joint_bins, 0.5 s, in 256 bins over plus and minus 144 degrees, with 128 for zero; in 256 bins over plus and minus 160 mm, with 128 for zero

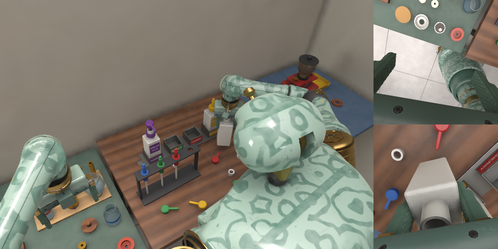R joints 72 55 -68 97 111 -111 -63, 500 -318 134, 0 1 -100, 66 75 1, 55. L joints 117 73 -88 120 152 -130 96, 388 339 329, 0 0 -100, -1 -100 0, 110. Torso joints 305. Base. Camera -65 345 993, 55 -44 -71, -61 -79 2

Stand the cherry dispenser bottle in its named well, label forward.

137 122 120 124 132 128 182 121 128 128 128 128 128 128 128 255 128 128 128 128
